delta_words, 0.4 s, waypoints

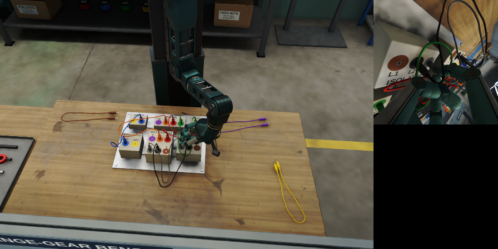R -13 927 673, -75 67 2, -67 -75 2, 19, tips 0 29 105, 11 6 149, -10 6 149. Base. Camera 1866, 0 77 63, 100 0 0

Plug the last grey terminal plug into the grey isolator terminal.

R left 1 open 8t500500501i505502502m495503502 B500500500
